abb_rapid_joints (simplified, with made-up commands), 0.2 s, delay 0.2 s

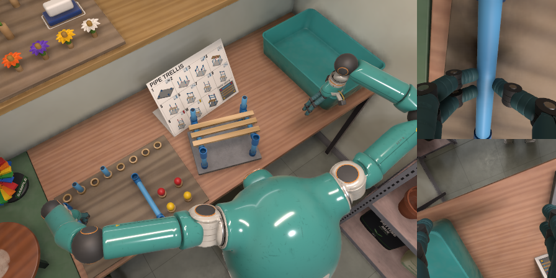R joints 90 96 -54 116 112 -101 -45, 375 -342 1099, 0 0 -100, 0 100 0, 126, tips 0 -75 146, 12 74 147, -12 74 147. L joints 63 114 -98 77 -52 54 -97, 244 717 869, 0 0 -100, 49 -87 0, 14, tips 0 15 143, 12 -17 145, -12 -17 145. Torso joints 465. Base. Camera -172 262 2093, 47 -11 -88, -27 -96 -3
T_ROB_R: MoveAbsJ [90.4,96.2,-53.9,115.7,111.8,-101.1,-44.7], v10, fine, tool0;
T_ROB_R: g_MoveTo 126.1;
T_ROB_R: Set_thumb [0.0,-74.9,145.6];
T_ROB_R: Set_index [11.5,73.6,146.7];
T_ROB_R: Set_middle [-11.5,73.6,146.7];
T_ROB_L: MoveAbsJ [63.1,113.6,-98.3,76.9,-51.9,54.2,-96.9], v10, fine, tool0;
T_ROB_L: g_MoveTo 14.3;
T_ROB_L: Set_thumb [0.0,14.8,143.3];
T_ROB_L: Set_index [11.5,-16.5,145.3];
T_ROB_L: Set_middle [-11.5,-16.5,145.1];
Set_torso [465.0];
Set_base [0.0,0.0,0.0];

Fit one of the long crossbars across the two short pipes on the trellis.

T_ROB_L: MoveAbsJ [64.2,116.7,-94.8,78.4,-54.3,58.7,-95.3], v150, fine, tool0;
T_ROB_L: g_MoveTo 0.0;
T_ROB_L: Set_thumb [0.0,-9.8,130.4];
T_ROB_L: Set_index [11.5,4.3,136.5];
T_ROB_L: Set_middle [-11.5,4.3,136.3];
Set_base [0.0,0.1,0.0];
